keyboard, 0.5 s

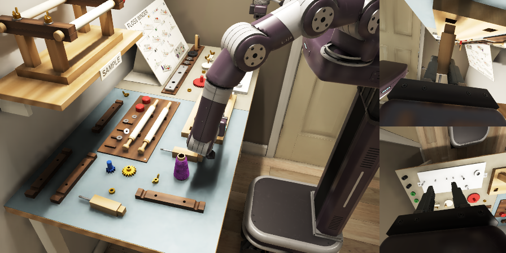R 304 500 1293, 1 100 0, -25 0 -97, 42. L 97 594 811, 27 26 93, -96 0 28, 27. Base. Camera 700, 1 63 78, 100 -1 0

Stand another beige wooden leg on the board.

L> f7 x27
